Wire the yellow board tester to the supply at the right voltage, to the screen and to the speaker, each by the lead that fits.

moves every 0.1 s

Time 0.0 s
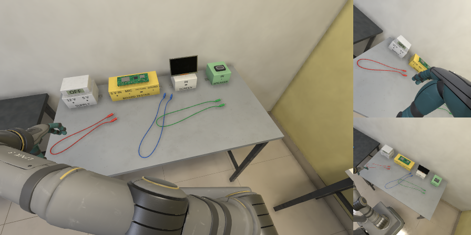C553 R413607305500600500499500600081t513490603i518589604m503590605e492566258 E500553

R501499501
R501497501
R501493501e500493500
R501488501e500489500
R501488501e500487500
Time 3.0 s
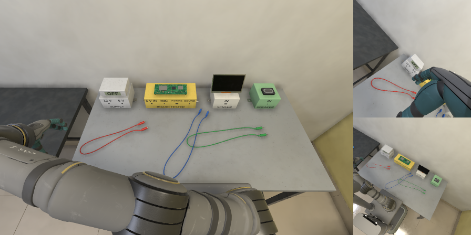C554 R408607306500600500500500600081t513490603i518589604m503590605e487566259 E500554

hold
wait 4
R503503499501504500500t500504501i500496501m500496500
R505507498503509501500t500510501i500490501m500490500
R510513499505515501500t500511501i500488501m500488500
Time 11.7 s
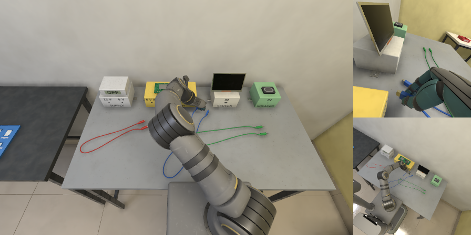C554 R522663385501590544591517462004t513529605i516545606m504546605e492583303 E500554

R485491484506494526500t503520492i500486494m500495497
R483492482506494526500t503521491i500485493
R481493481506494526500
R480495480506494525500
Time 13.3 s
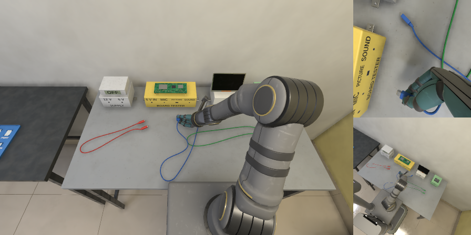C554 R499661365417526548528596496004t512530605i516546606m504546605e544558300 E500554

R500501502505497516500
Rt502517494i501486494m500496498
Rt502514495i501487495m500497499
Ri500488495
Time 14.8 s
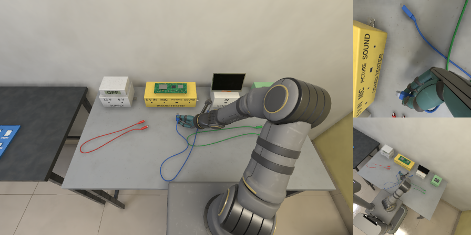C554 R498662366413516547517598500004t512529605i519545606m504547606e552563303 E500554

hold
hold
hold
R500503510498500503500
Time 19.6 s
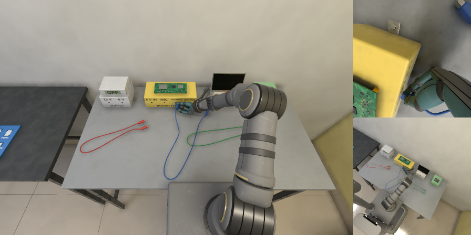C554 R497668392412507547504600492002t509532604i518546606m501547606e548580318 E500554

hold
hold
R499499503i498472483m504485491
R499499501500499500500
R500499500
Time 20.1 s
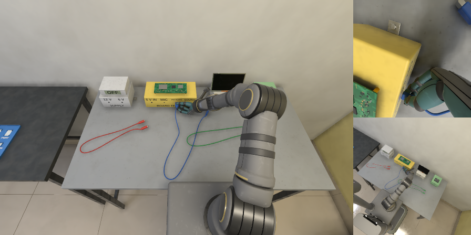C554 R497668392412507547504600492002t509531604i517545606m503547606e548580318 E500554

R500499499
R500499499500499500500
Rt508537477m500486492
hold
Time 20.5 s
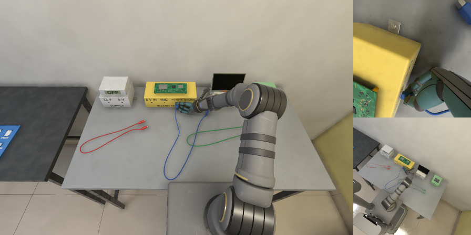C554 R497668391412507546504600492002t510532604i518545606m508547605e548580318 E500554

hold
Rt507536478m496488494
hold
Rt505529485i498478489m497490495
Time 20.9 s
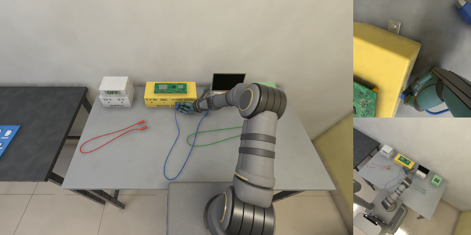C554 R497668392412507546504600492002t510532604i518546606m506548606e548580318 E500554

R500498500501500498500t502510496i499492497m500496498
R500497500501500496500t500499500i500501500m502500500
R501497500500500494500t500499500m502501500
R502497499500500493500t500498500i500501499m502501499
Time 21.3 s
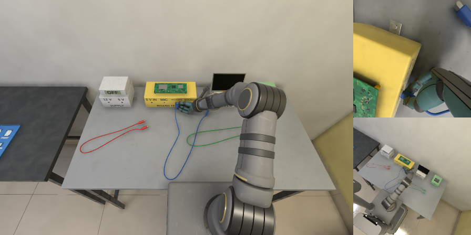C554 R497667392412511546508599492007t510530604i518549607m508550606e546579317 E500554

R506497497500500492500t500498500i500501499m501501499
R511496495500500492500t501495500i500506499m500504499
R516493492500500492500t502496500i500507499m498504500
R519490489500500491500m497502500
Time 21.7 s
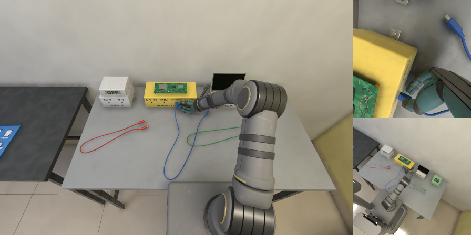C554 R501666390413519546517598492016t511526604i518553605m508554606e544575316 E500554

R519482484500500488500t502499500i500502500m496500500
R517475480499500486500
R509477480496498487500
R500484483492496490500
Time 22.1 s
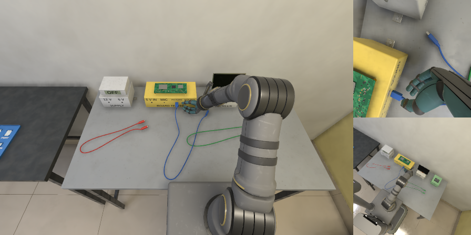C554 R505660384416531545530595490017t513525604i518554605m504554606e541566309 E500554

R493491483486495491500
R489493480483494490500
R490494475481495488500
R492495471481495486500
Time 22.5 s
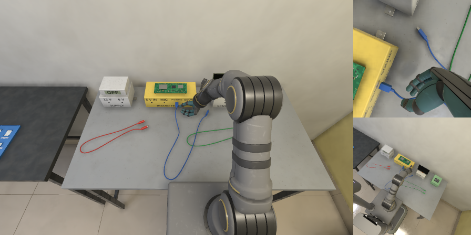C554 R502658377418547533541588476016t513525604i518554605m504554606e533562306 E500554

R498496470482496484500
R503497471483497482500
R509498473484498480500
R514499475486498479500
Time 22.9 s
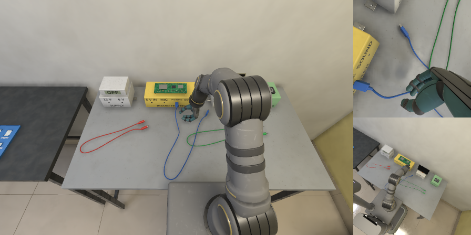C554 R503658368428567520557573463016t513525604i518554605m504554606e526561303 E500554

R519500479488499478500
R522500482490499477500
R525501487492500476500
R527502491494500476500
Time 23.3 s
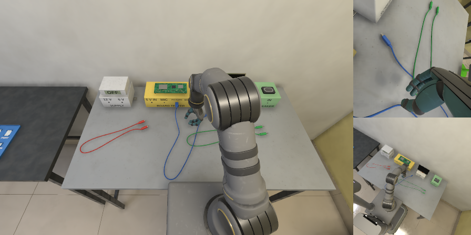C554 R510659362447584511573552457016t513525604i518554605m504554606e521560301 E500554

R528502496496500475500
R528503499497500475500
R527503503500500475500
R525504507502500475500
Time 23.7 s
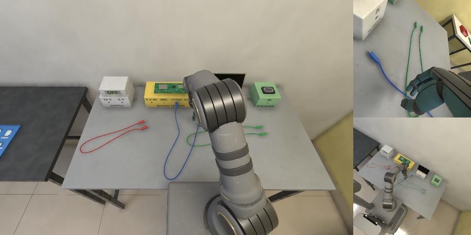C554 R520661361471595509584530455016t513525604i518554605m504554606e515563302 E500554

R523505510503500475500
R520505512505500475500
R517506514507500476500
R514506516508500476500
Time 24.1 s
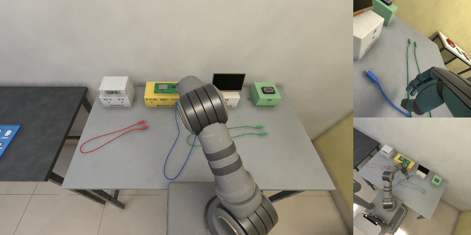C554 R527662365497599514589509456016t513525604i518554605m504554606e508568304 E500554

R511507516510499477500
R508507516511499478500
R504507515512498478500
R501507513513498479500
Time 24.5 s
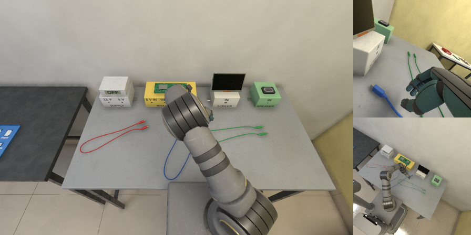C554 R530665371521594525590492457016t513525604i518554605m504554606e500575305 E500554

R500507510512498482500
R499506507510498486500
hold
hold
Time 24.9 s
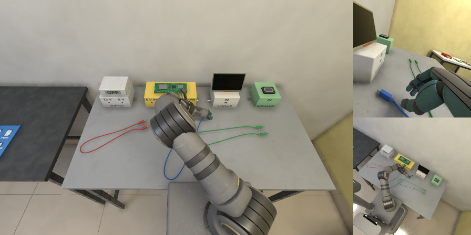C554 R530666373534587535589483457016t513525604i518554605m504554606e493582304 E500554

hold
hold
hold
R504500507t500496500i500503500m499503499
R507501514
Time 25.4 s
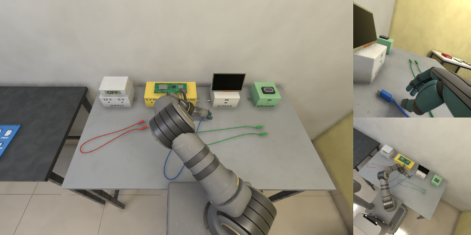C554 R530666373534587535589483457018t513524604i518555605m504555605e493583304 E500554

R510504522501501500500
R511507525m500501500
R511513523
R509518519500501500500
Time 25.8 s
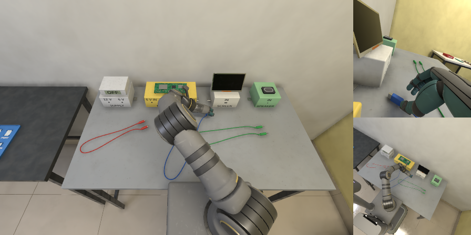C554 R533668380535587536588483456023t512521604i518557605m503557605e495588309 E500554

R506518512500501500500
R504515506
R502509502
hold
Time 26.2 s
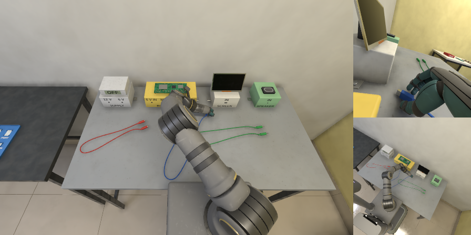C554 R535673383535587535588482456023t512521604i518557605m503557605e496594312 E500554

hold
hold
Rt500502500i500497500m500498500
Rt500504500i500495500m500496500
Rm500496500
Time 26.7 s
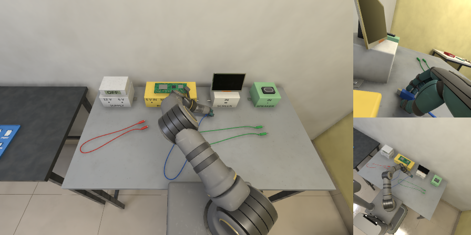C554 R535674383535587535588483456018t513524604i518554605m503554605e496594312 E500554

Rt500504500i500495500m500496500
Ri500495500m500496500
Rt499503500i500495500m500496500
Rt499503500i500495500m500496500
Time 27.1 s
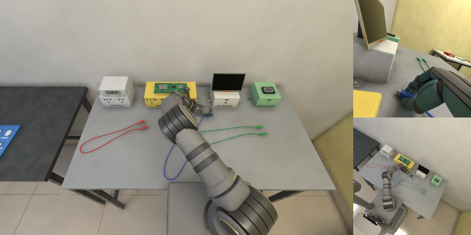C554 R535674383535587535588483456009t513527604i518548606m503550605e496594312 E500554

Rt500503500i500495500m500496500
Rm500495500
Rt500499500i499500499m500495500
Rt500502500i499497499m500499500
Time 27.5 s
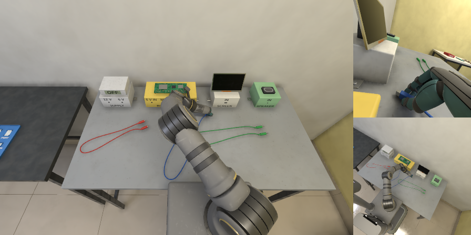C554 R535673383535587535588482456007t513527605i518546606m503547606e496594312 E500554

R500501501t501509497i499493497m500498498
Rt502517494i499488496m500496497
Rt502520493i499486495m500494497
Rt501516495i499488496m500495498
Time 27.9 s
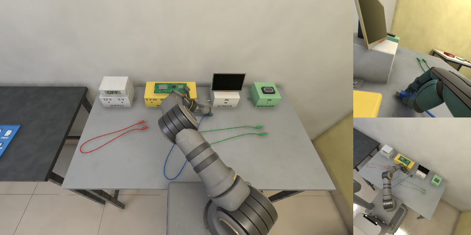C554 R535674383535587535588482456004t513530604i518545606m503547605e496594312 E500554

R501496500t502517494i499487494
R501492500t502518493i499486493m501494497
R501484500t501515495i499488495m501495498
R501479500500500501500t501512496i499490496m501496498
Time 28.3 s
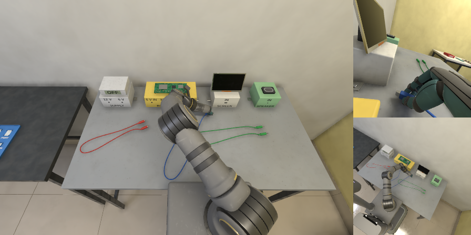C554 R535671383535587535588483456004t512529604i518545606m504547605e496593312 E500554

R502479500501499505500i498491496
R503483500502498510500m500496498
R506486498504496515500
R509488496505495520500
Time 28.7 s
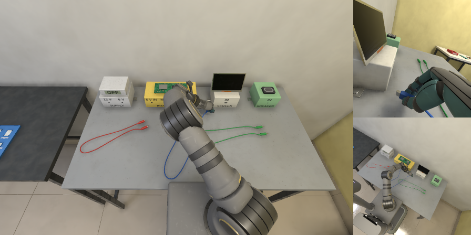C554 R535666383524589538590493458005t512529604i517545606m504547605e498585310 E500554

R512488494506495523500
R514489492506494525500t502514495i500490496
R516490490506494526500t502516494i500488495
R518491488506494526500t502517493i499487495m500495497
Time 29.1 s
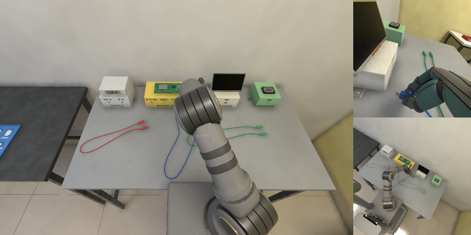C554 R538663381498589545591521464004t512529604i518545606m504547605e507571306 E500554

R521492487506494526500t502518493m500494497
R522493486506494525500
R523494486506494525500i501485493
R524496486506494525500
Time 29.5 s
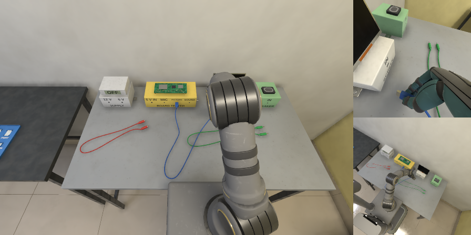C554 R544661377471582549584547472004t512529604i517545606m503547605e521560301 E500554

R525497486506494526500
R525497486506494525500i499488495
R525498486507494525500
R524499487507494525500
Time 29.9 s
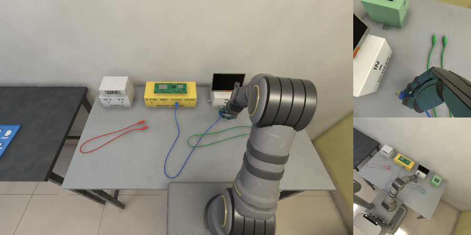C554 R550660372447567551569570480004t512529604i520544605m503547605e540556298 E500554

R524500488507494526500
R523501489507493526500
R521502490507493526500e558517489
R519503492507494526500
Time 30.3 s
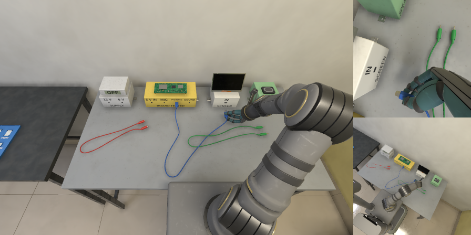C554 R556660369428547551548587489004t512529604i520544605m503547605e558558294 E500554

R517504494507494526500
R514505496507494525500t503513496i497492497m500496498
R511506498506495522500
R507505499505496518500
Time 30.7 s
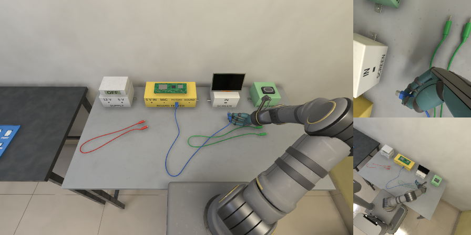C554 R565660364415523548525597498005t513529604i518545606m503547605e577566290 E500554

hold
R502502500502499506500
hold
hold
